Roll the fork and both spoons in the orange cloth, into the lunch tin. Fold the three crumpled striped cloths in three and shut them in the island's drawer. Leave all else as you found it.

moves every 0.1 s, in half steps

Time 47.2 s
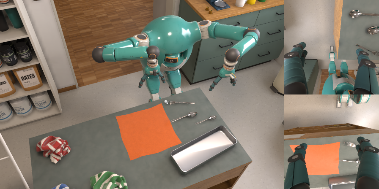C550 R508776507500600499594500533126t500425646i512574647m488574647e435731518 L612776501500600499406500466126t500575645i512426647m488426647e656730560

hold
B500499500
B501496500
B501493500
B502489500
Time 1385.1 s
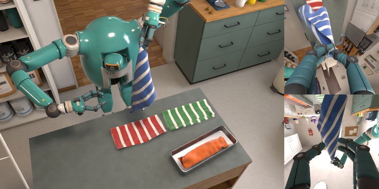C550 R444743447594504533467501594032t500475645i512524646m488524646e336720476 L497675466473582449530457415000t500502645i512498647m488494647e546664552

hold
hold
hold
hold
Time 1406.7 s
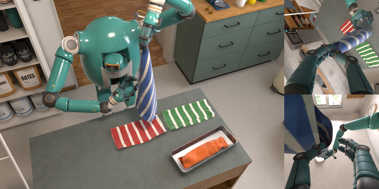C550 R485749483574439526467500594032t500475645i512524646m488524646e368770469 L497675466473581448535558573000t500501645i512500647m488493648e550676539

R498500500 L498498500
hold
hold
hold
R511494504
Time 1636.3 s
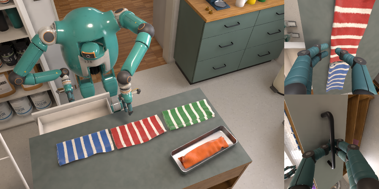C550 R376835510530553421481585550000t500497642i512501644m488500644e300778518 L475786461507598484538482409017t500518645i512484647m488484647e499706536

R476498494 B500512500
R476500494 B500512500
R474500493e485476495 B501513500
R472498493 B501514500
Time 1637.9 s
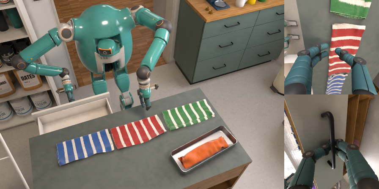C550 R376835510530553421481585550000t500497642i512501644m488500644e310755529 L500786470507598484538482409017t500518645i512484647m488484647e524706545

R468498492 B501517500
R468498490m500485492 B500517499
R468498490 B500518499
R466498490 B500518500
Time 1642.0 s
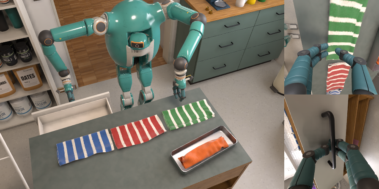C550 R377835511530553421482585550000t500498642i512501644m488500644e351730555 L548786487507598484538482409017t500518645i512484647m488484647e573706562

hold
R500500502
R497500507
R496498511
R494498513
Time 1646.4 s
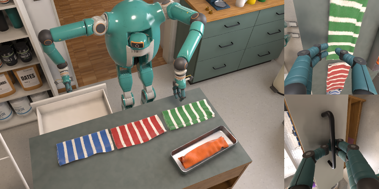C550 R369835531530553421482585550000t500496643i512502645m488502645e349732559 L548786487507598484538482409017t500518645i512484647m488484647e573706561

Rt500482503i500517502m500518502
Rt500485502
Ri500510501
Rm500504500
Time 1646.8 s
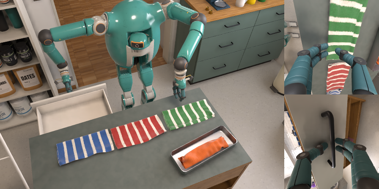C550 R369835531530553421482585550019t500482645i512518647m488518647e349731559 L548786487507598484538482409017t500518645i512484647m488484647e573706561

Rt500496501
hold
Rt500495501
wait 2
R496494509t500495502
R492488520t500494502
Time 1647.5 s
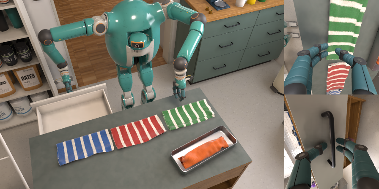C550 R368835532530553421482585550024t500479645i512520647m488520647e349731560 L548786487507598484538482409017t500518645i512484647m488484647e573706562

R492480522t500498501
R495472515t500502500
R498458509500498500500t500503499
R499448506
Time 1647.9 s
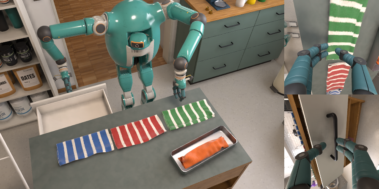C550 R367828535530553421481585550025t500478646i512520647m488520647e349725561 L548786487507598484538482409017t500518645i512484647m488484647e573706562

R500440502498498500500
R503436495
R505428485
R506430480
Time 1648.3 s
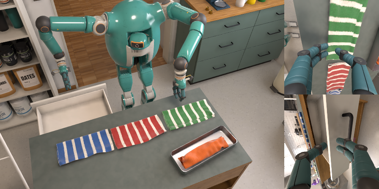C550 R368814534530553421481585549024t500479645i512520647m488520647e350710565 L548786487507598484538482409017t500518645i512484647m488484647e573706561

R506456487
R503484493
hold
hold
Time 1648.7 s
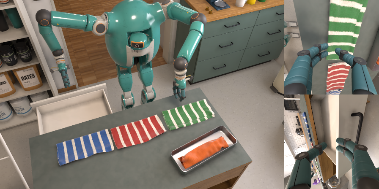C550 R368808533531553421481585549024t500479645i512520647m488520647e352703568 L548786487507598484538483409017t500518645i512484647m488484647e573706561

R514500459500502502500t500496500i500504500m500504500 L504500501t500504500i500496500m500495500
R531500417500504502500t500491500i500509500m500509500 L507500503t500513500i500487500m500487500
R536496401500506502500 L511500502t500512500i500488500
R532496404503506504500 L511500504
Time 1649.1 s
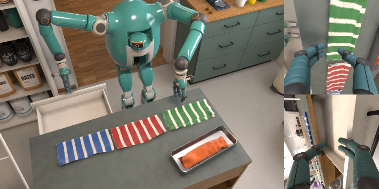C550 R373808518528553420481585550037t500472646i512527647m488526647e353702567 L550786487507598484538482409035t500527645i512475647m488475647e574706562

R533494408503506504500 L513500506
R534492412501506504500 L515500505
R533492416501506504500 L517500505
R531490417501506504500 L518500507
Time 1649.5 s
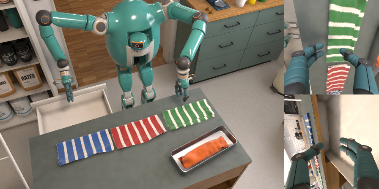C550 R381807499523555420481584552042t500470645i512529647m488529647e353704566 L553786488507598484538482409042t500530645i512471647m488471647e577705563

R528490423505506503500 L518500507
R531488427507504503500 L520500506
R536484436509502504500 L522500508500502500500
R544482445513500504500 L522500508502502500500
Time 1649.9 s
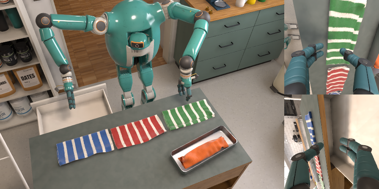C550 R388804483519559422480580556042t500470645i512529647m488529647e353707562 L557786490507598484537482409042t500530645i512471647m488471647e580705566

R548478452515500503500 L522502508502502502500
R551478460513500504500 L522502510502502502500
R556478465513500504500 L524502510
R563476467513498504500 L526500509500502500500
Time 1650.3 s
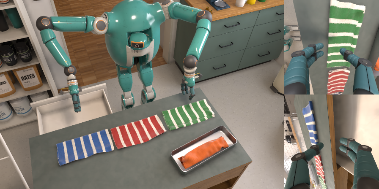C550 R399799473518567428478574564042t500470645i512529647m488529647e353709558 L562786492506599485536484408042t500530645i512471647m488471647e583705568

R573474467513498504500 L529502511502502500500
R581474468515500505500 L531502512502502500500
R588474471517500505500e523528441 L533502512502502502500
R595474475519498504500 L533504512
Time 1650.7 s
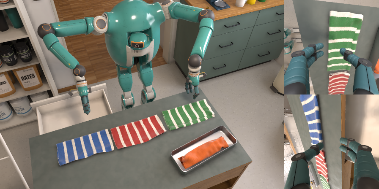C550 R416793467516575436475566571042t500470645i512529647m488529647e357716549 L569787495505599486534485407042t500530645i512471647m488471647e587706571

R594476482519498504500 L531504512502502500500
R589482489519498504500 L526502509502504500500
R589488495517498505500 L522504508
R591490499517500505500 L520504508502500502500
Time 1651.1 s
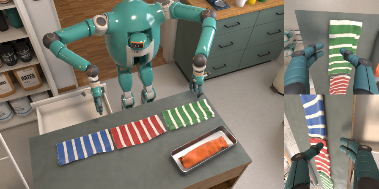C550 R437789465514584448472554579042t500470645i512529647m488529647e367722534 L575788497505599487533486406042t500530645i512471647m488471647e590707573

R594492502517500503500 L522504506
R598492503517500503500 L522504506
R601492507517500503500 L520504506502500500500
R602492511515498503500 L520504506502500502500
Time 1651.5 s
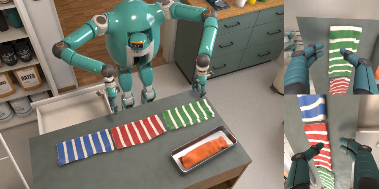C550 R461787466511591460470541586042t500470645i512529647m488529647e388728517 L580788498504599489533488406042t500530645i512471647m488471647e593708575

R602494513515498505500 L519504504502500502500
R602494513517500505500 L517506505
R600496513517500503500e599500466 L515506503502500500500
R596496514517500503500 L513506504
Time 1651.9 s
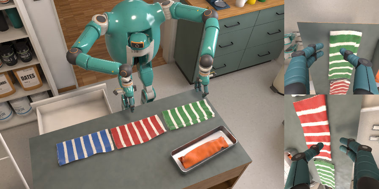C550 R480787469509595471468530590042t500470645i512529647m488529647e404729511 L583790499504599490533489406042t500530645i512471647m488471647e593709576

R591496515517498503500 L511504504502500502500
R584500514515498503500 L511508504
R578500511513500504500 L508508500
R574502512511500502500 L506508501
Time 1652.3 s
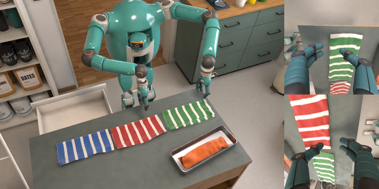C550 R499786473506598482467519593042t500470645i512529647m488529647e425730508 L585791500503600491533491406042t500530645i512471647m488471647e594710576

R569508511506500501500 L504510501
R565514512504500501500 L504510501502500500500
R561518511504500501500 L504512501
R561522511504500501500 L504514501
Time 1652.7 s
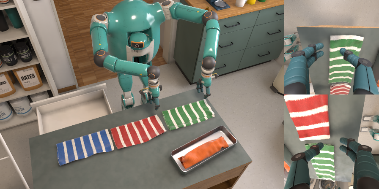C550 R514789475505599487467514593042t500470645i512529647m488529647e441732510 L586793500503600492533492406042t500530645i512471647m488471647e594711575

R557528509504500501500 L504514501
R553532510504500501500 L502514502
R549532511504500501500 L502516500
R543530510 L502516500
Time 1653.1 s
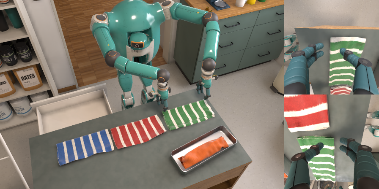C550 R525795478503600491467509594042t500470645i512529647m488529647e455735514 L587797500503600492533492406042t500530645i512471647m488471647e594713575

R525518505
R508506500500500500500
hold
hold
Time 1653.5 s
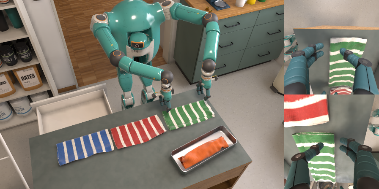C550 R529798479503600492467509594042t500470645i512529647m488529647e459737516 L587798500503600492533491406042t500530645i512471647m488471647e594714575

R503516495502500502500 L502516491502500502500
R508530490506500501500 L505532485505500503500
R509534492 L506536487504500501500
R503528495502500502500 L503526493
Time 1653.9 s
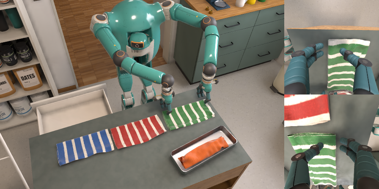C550 R530803477503600495467506594042t500470645i512529647m488529647e464739518 L588803498502600495533494406042t500530645i512471647m488471647e592719572

R500524500 L500522498500500500500
R500520502 L500520500
R502512500 L500512498
hold
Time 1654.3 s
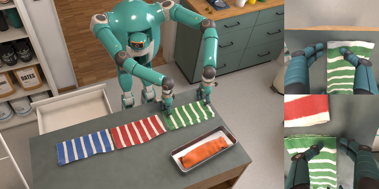C550 R530807477502600495467505594042t500470645i512529647m488529647e466741520 L588807498502600495533495406042t500530645i512471647m488471647e591721571

L500500500
hold
hold
R500502500 L500502500
R500504500 L500504500
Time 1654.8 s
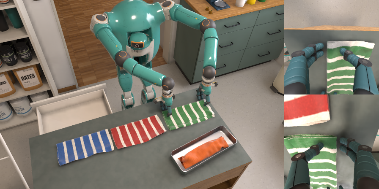C550 R530807477502600495467505594042t500470645i512529647m488529647e466741520 L588807498502600495533495406042t500530645i512471647m488471647e591722571

R500506500 L500506500
R500506500 L500508500
L500508500
R500506498 L500508500
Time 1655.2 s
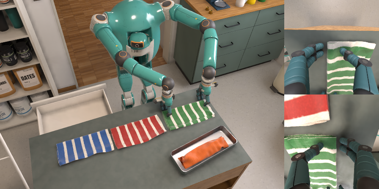C550 R530807477502600495467505594041t500470645i512528646m488528647e467742521 L588808498502600495533494406042t500530645i512472646m488471646e591722570

R500506498m500501500
hold
L502508498
Ri500501500 Li500499501
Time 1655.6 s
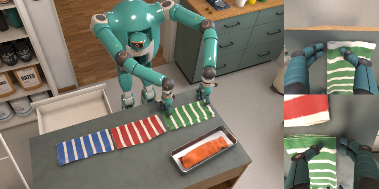C550 R530807477502600495467505594041t500470645i512528646m488528646e467742521 L588808498501600495533495406042t500530645i512471646m488471646e591722570

Li500499501
Rm500502500
Lm500500501
Ri500502501 Li500499501
Rm500502501
R500506498502500500500 L500508500502500500500
R500506498504500501500
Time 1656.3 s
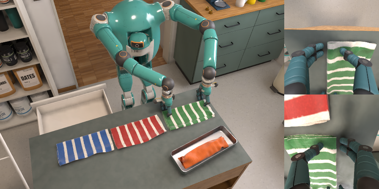C550 R530807477502600496467504594042t500470645i512529646m488529646e467742521 L588808498501600496533496406041t500530645i512472647m488471647e591723570

R500506498504500501500 L502508498504500501500
R500506498505500503500 L502508498504500501500i500498501
R500508498505500503500i500501501 L502508498504500501500
R500508498504500501500t500500501m500499500 L502508498504500501500
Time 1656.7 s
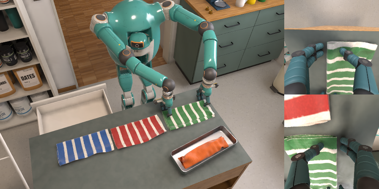C550 R530807477501600499466501594042t500471645i512530647m488530647e472741524 L588808498500600500533500406041t500529645i512471647m488471647e589724568

R500508500504500501500i500499500
Rt500499501 Li500499500
R498508502t500498501 Lt500502501
R498506502
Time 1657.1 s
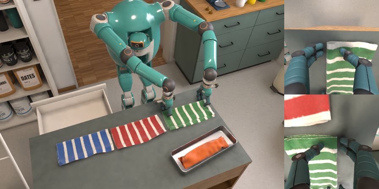C550 R530807477500600500467501594041t500471645i512530647m488529647e474741525 L588808498500600500533500406042t500529645i512471647m488470647e588725568

Rt500497501
hold
Lt500503501i500500499
Rt500497501 Lm500501499
Rt500503501i500495500m500495500 Lt500498501i500505500m500506500
R500506498t500504500i500494499m500494499 L502508498500500500500t500496500
R501506496500500500500t500505500i500494500m500494500 L502506498t500496500m500505500
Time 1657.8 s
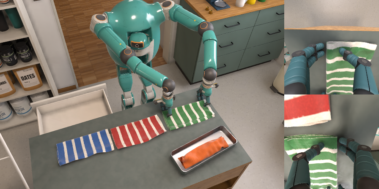C550 R530807476500600500467501594035t500473646i512525647m488525647e474741525 L588808497500600499533499406036t500527645i512474647m488474647e589724568

Rt500505500i500494500m500494500 L502506498500500500500t500495500i500505500m500506500
R500506498500500500500t500505500i500495500m500495500 L501508496i500506500
R499506496498500500500t500505500i500494500m500495500 L503508495498500498500t500496501m500506500
R501506496t500505500i500494500m500495500 L503508495t500495500i500505500m500507499
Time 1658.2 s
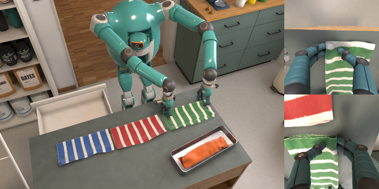C550 R531807475501600498467502594026t500477646i512520647m488520647e474741525 L589808497501600498533498406030t500524646i512479647m488475648e588725568

R501506496500500500500t500505500i500495500m500495500 L503508493498500498500t500495500i500506500
R501506496500500500500t500505500i500494500m500495500 L503508493t500494500i500506500
R501508496498500500500t500505500i500494500m500495500 L503508493498500498500t500494500i500506500
R501508496t500505500i500494500m500495500 L503506493496500499500t500494500i500506500
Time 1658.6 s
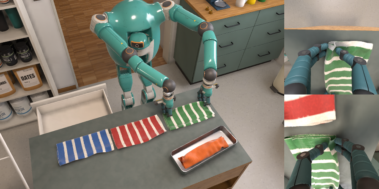C550 R531807474501600496466504594015t500482646i512514647m488515647e476741526 L589808495501600497533497406019t500518646i512484647m488479647e588725568

R499508496500500498500t500505500i500493499m500494500 L503506493t500494500i500506500m500506500
R501508496t500505500i500493499m500493499 L503508493498500498500t500494500i500508499m500505500
R501508494498500500500t500506499i500493499m500493499 L504508491498500498500t500494499m500505500
R501508494t500506500i500494500m500498499 L504508491t500494500i500510499m500505500
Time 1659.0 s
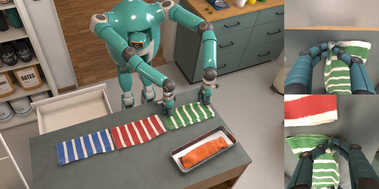C550 R532807473502600495466506594006t500486646i512509647m488511647e477741527 L589808495502600495533495406010t500512646i512484648m488484647e588725568

Rt500506500i500494500 L505508493498500500500t500494500m500506500
R500508498500500500500t500501500i500498499m500498499 L503508495t500494499i500510498
Rt500511495i500489495m500489496 L503508495t500493499i500512497m500507499
R499508496t500521489i500482491m500481493 Lt500493499m500508499
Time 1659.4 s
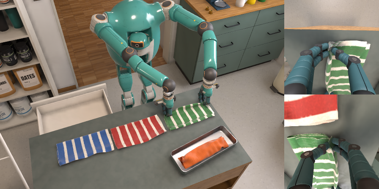C550 R532807473502600494466506594003t500489646i512507648m488510647e476741527 L589807494502600495533495406004t500507646i512485649m488487648e588725568

Rt500527484i500477488m500477489
Rt500525485m500480490 L503506495t500493497i500510496m500507497
Lt500483490i500519492m500516493
Lt500474484i500525488m500523489
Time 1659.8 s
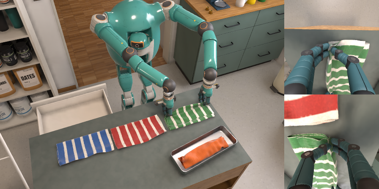C550 R532807473502600495466506594000t500492645i512506647m488506646e476741527 L589808494502600495533494406001t500506647i512488648m488488648e588725568

Lt500472482i500527487m500525488
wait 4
R500502498 L504498497498500498500
R499496496 L504490497
R499488496498502500500 L504484497
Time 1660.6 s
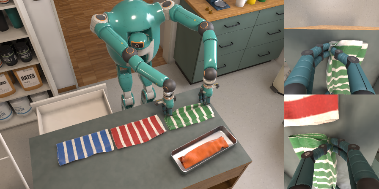C550 R532806473502600495466506594000t500492644i512505647m488506645e477740527 L590806494502600493533493406000t500505646i512488648m488489648e589724568

R500484498 L502482500
R498482498 L500480500
R500478498500500498500 L502478498
R499474496 L502474498
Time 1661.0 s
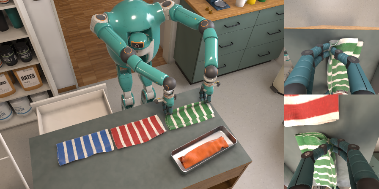C550 R532802472502600493467507594000t500492644i512505647m488505645e473738524 L590802493502600493533493406000t500505646i512489648m488489648e589721569

R499472496 L502472498500498498500
R502468498 L502468498
R500466498 L502466498500500500500
R500464498 L502466498
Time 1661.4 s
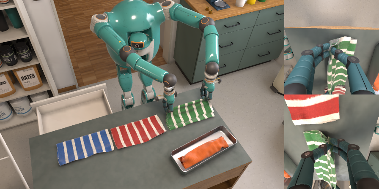C550 R532795472503600493467507594000t500492644i512505647m488505645e473734524 L590794493503600493534492406000t500505646i512489648m488489648e589717569

R500464498 L500464500
R498464502 L500460502
R499460504 L499460504
R497458505 L497458507
